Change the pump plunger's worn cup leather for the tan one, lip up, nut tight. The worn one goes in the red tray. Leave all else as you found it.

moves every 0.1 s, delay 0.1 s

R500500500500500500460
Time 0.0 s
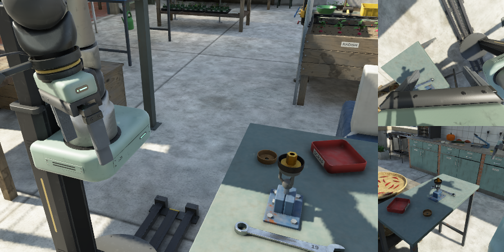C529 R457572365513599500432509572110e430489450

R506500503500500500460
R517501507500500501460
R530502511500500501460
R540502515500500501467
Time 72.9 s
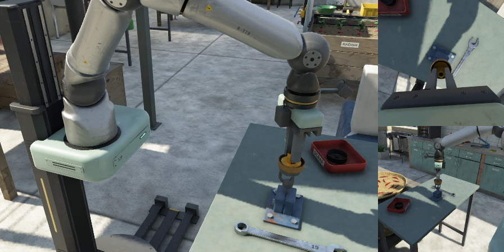C529 R554604405500600500508500400019e470514416

R499500501500554501500
R499500501500555500500
R500500501500555500500
R500500502500555500500
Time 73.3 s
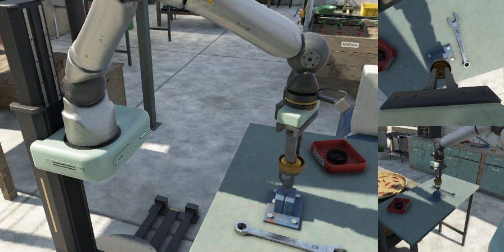C529 R554604405500600500431500427019e472511422

R500500502501555500500e504497511
R500500502501555500500
R500500502500555500500
R500500502500554500500
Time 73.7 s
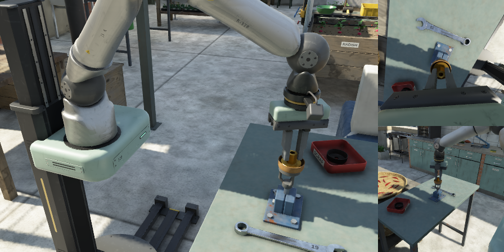C529 R554604405500600500400500502019e474510428

R500500502500554500500
R500500502500553500500e505498510
R501500502500544500500
R501500502500533500510
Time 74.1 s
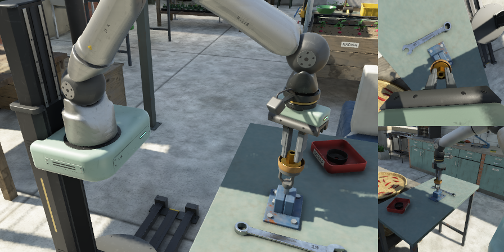C529 R554604405500600500432500574019e477508434

R501500501500518500500
hold
hold
R500500500500496500500
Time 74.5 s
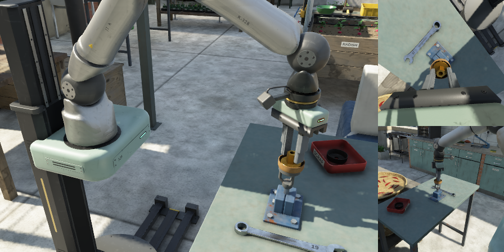C529 R554604405500600500451500587029e478508436

R500500500500477500500
R499500500500456500500
R500500500500447500500
R500500500500446500500
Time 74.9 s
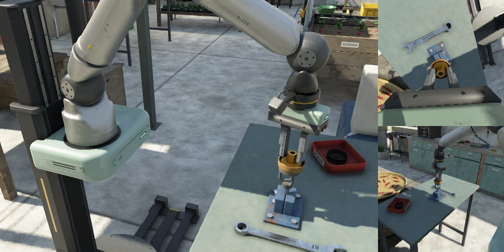C529 R554604405500600500418500557029e477508434

R500501500501445500500e494504484
R500500500501445500500
R500500500500446500500
R500500501500445500500e494504486
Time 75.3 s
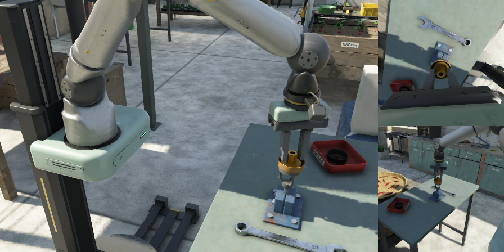C529 R554604405500600500403500478029e474510428

R500500500500445500500
R500500499500445500500
R500500501500445500500e495506484
R500500500500446500500
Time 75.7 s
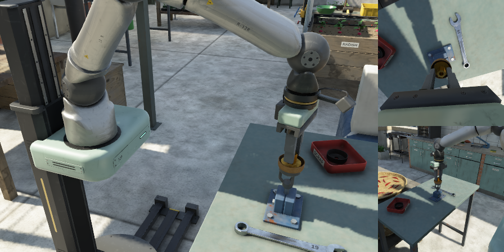C529 R554604405500600500452500412029e472511422

R500500499500446500500
R500500500500445500500
R500501500500445500500e495509483
R500500500500446500500
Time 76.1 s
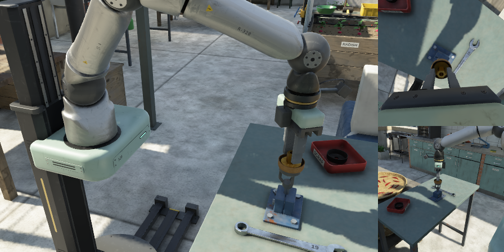C529 R554604405500600500532500405029e470514415

R500500500500445500500
R500500501500445500500
R500500500500445500500e495513483
R500500500500446500500
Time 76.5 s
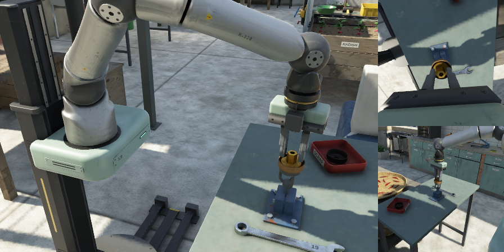C529 R554604405500600500592500460029e468518408

R500500499500446500500
R500500500500445500500
R500501500500445500500e497515484
R500500500500447500500
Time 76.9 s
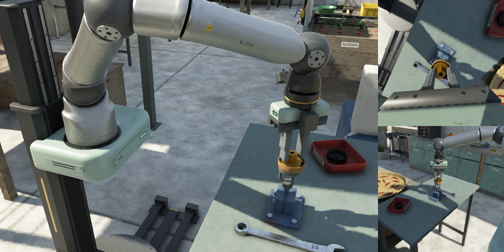C529 R554604405500600500591500541029e467524402

R500500500500456500500
R500500500500467500500
R500501500500482500500
hold
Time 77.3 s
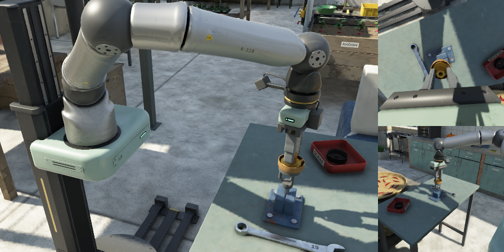C529 R554604405500600500552500585029e466529397

hold
R500500500500500500471
hold
hold
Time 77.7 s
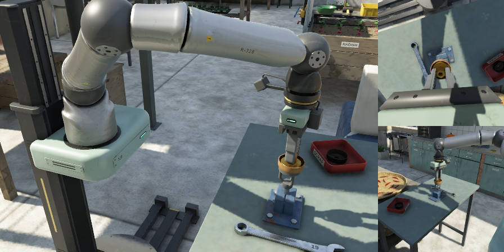C529 R554604405500600500550501586019e466530396

hold
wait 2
R500500501500523500500e500496504
R500500501500547500500
R500500501500554500500
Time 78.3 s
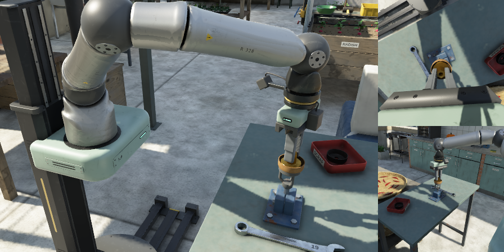C529 R554604405500600500570500572019e466529397

R500500501500554500500
R500500501500555500500e502487513
R500500501500555500500
R500500501500555500500
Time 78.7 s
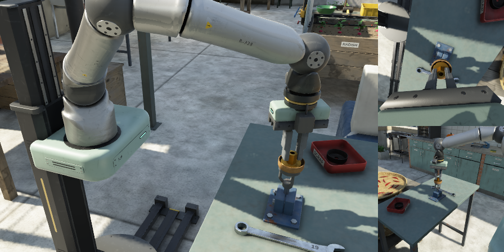C529 R554604405500600500600500497019e467523403

R500500501500555500500
R500500501500555500500e504490514
R500500501500555500500
R500500501500554500500
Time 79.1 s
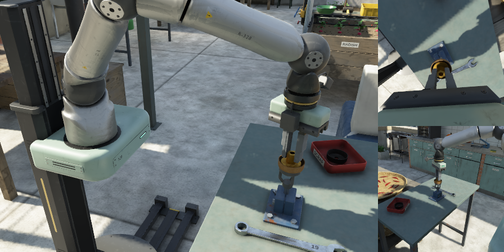C529 R554604405500600500565500424019e468517410

R500500501500555500500
R500500501500555500500
R500500501500555500500e504494513
R500500501500555500500
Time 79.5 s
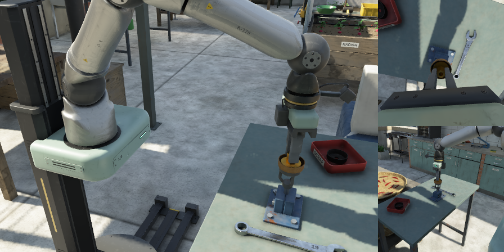C529 R554605405500600500487500401019e471513417

R500500501500555500500
R500500501500555500500
R500500501500554500500
R500500501500554500500e505496512
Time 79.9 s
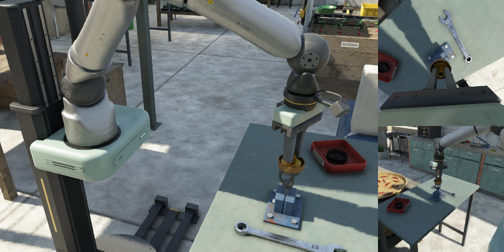C529 R554605405500600500418500443019e473511424

R500500501500555500500
R500500501500555500500
R500500501500555500500
R500500501500554500500
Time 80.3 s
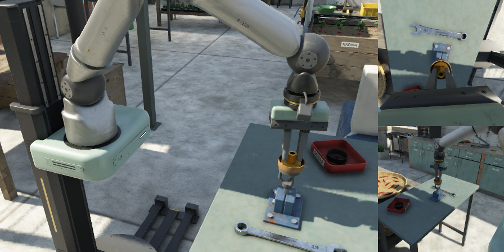C529 R554605405500600500403500523019e475509429

R500500501500553500500e504499510
R500500501500545500500
R500500501500533500510
R500500501500518500500
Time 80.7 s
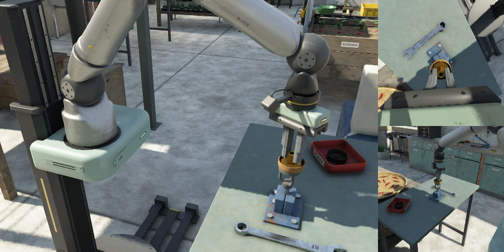C529 R554605405500600500442500582019e477508434

hold
hold
R500500499500496500500
R500500500500477500500
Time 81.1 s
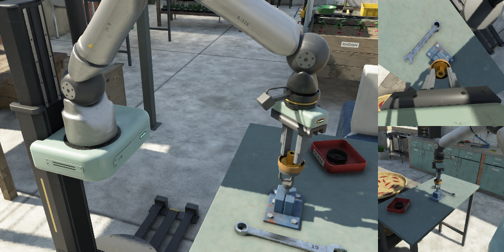C529 R554605405500600500450500587029e478508436

R500500500500456500500
R500500500500447500500
R500500500500445500500
R500500500500445500500e494503484
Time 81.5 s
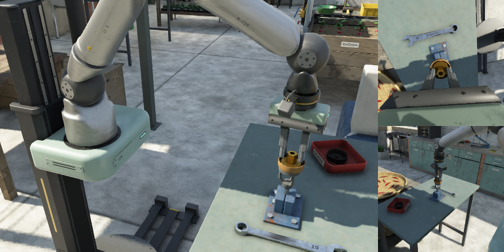C529 R554604405500600500408500539029e476509432

R500500500500446500500
R500500499500446500500
R500500500500445500500
R500500500500445500500
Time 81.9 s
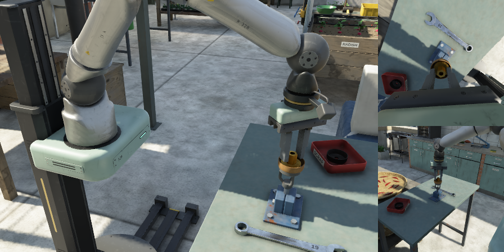C529 R554604405500600500409500458029e474510426

R500500500500445500500e494507483
R500500500500445500500
R500500500500445500500
R500500501500445501500
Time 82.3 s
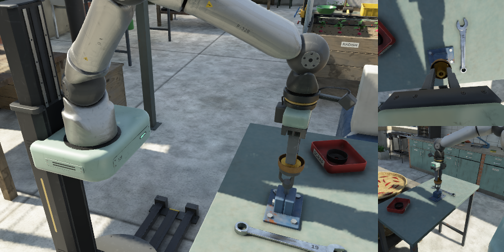C529 R554604405500600500471500404029e471512420

R500501500500446500500
R500501499500446500500e494509482
R499500500500445500500
R500500500500445500500
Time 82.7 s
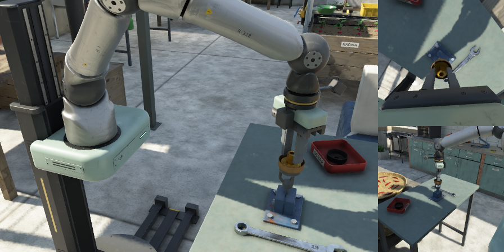C529 R554605405500600500551500414029e469516413

R500500501500445500500
R500500500500446500500e496512484
R500500499500446500500
R501500500500445500500
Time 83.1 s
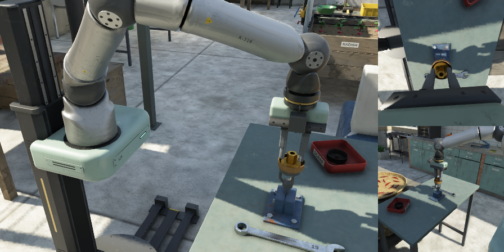C529 R554605405500600500598500480029e467520406

R500500501500445500500e497514485
R500501500500446500500
R500500499500447500500
R500500500500455500500
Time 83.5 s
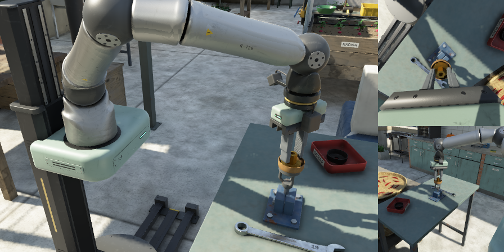C529 R554605405500600500581500559029e466526400

R500500500500467500500e498511490
R500500500500482500500
hold
hold
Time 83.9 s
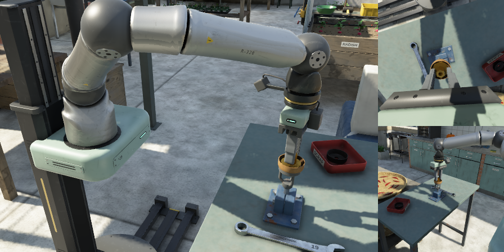C529 R554604405500600500550500586029e466530396

R500501500500500500471
hold
R500500501
hold
hold
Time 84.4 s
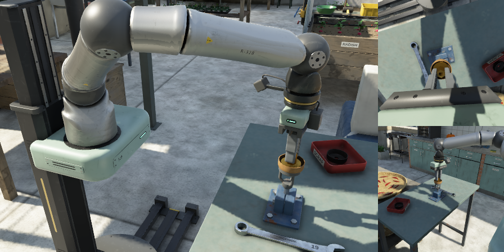C529 R554605405500600500550500586019e466530396

hold
R500500501500524500500
R500500501500547500500
R500500501500554500500
R500500501500555500500e503487513
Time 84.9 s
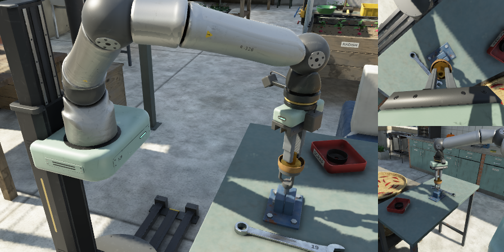C529 R554605405500600500583500556019e466527399

R500500501500555500500
R500500501500555500500
R500500501500555500500
R500500501500554500500
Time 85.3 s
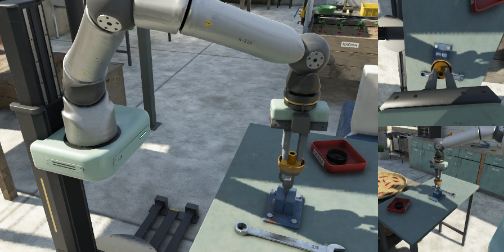C529 R554605405500600500597500476019e467521405

R500500501500554500500e504491514
R500500501500555500500
R500500501500555500500
R500500501500555500500
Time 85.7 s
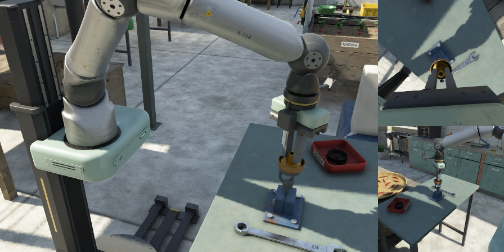C529 R554605405500600500548500412019e469517412

R500500501500555500500e505493514
R500500501500555500500
R500500501500555500500
R500500501500555500500
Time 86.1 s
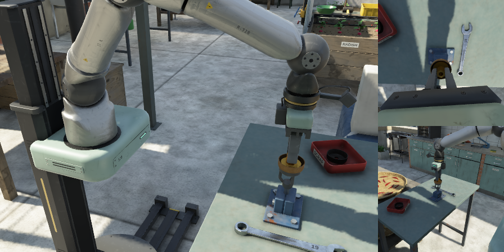C529 R554605405500600500467500406019e471513418

R500500501500554500500
R500500501500554500500e505496512
R500500501500555500500
R500500501500555500500
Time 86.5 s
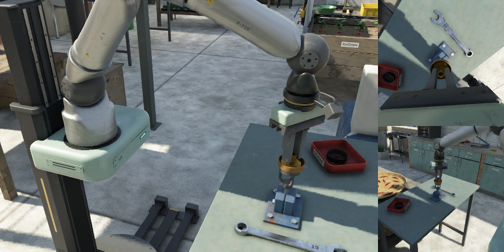C529 R554605405500600500408500461019e473511425

R500500501500555500500
R500500501500555500500
R500500501500554500500e505498510
R500500501500553500500
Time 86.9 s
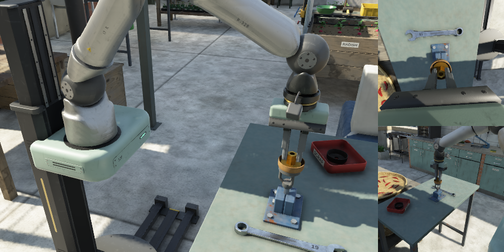C529 R554605405500600500409500542019e476509431

R500500501500545500500
R500500501500533500510
R500500501500518500500
hold
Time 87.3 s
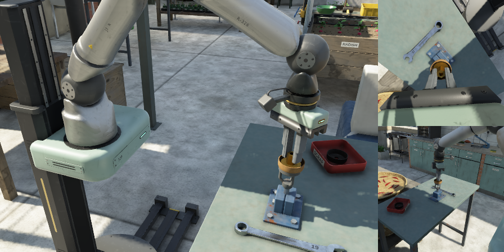C529 R554605405500600500449500586029e478508435

hold
R500501499500496500500
R500500500500477500500
R500500500500456500500
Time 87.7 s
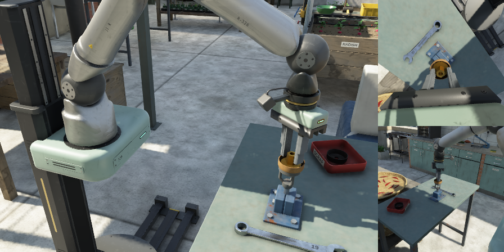C529 R554605405500600500445500583029e478508436

R500500500500447500500
R500501500500445500500e494503484
R500500500500445500500
R500500499500446500500
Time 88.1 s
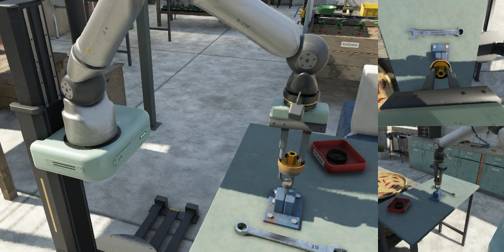C529 R554605405500600500402500519029e476509430

R500500500500445500500
R500500500500445500500
R500500500500445500500e494506484
R500500500500445500500
